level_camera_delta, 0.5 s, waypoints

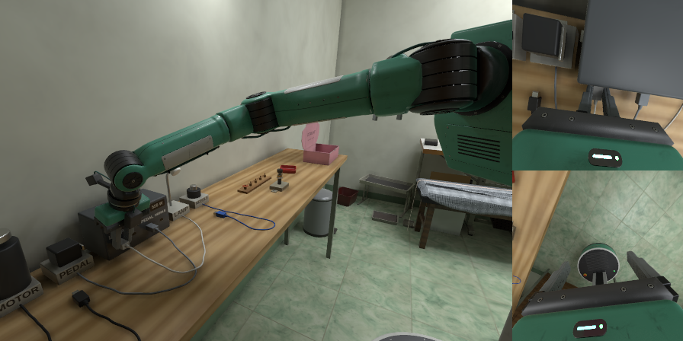R 551 107 1074, 0 100 0, 97 0 25, 110. L -338 364 553, -28 95 17, 50 -1 87, 19. Base. Camera 1216, 0 30 95, 100 0 0

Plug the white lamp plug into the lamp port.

R499500500500500500500 L495500502501500503481
